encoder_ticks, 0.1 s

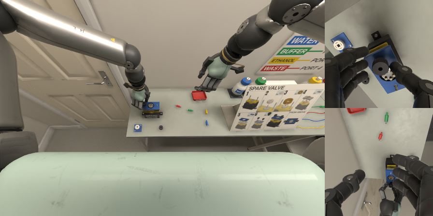R joints 105 55 -83 127 -84 12 -14, 467 -177 314, 20 24 -95, -98 3 -19, 44, tips 0 -32 145, 23 30 146, 0 30 146, -23 30 146. L joints 115 21 -128 115 -55 10 -33, 460 109 140, 0 0 -100, 85 -52 0, 34, tips 0 27 145, 23 -24 146, 0 -25 147, -23 -25 147. Torso joints 870. Base. Head 0 60. Camera 122 -2 679, 50 0 -87, 0 -100 0
3247,2673,1108,3498,1097,2183,1891,44,0,-32,145,23,30,146,0,30,146,-23,30,146,3353,2286,587,3352,1425,2157,1677,34,0,27,145,23,-24,146,0,-25,147,-23,-25,147,870,0,0,2048,2048,2732

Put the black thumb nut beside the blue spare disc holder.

3246,2673,1107,3499,1097,2181,1891,45,0,-32,145,23,31,147,0,31,147,-23,31,147,3354,2284,585,3352,1426,2157,1379,34,0,27,145,23,-25,146,0,-24,147,-23,-24,146,870,0,0,2048,2047,2730
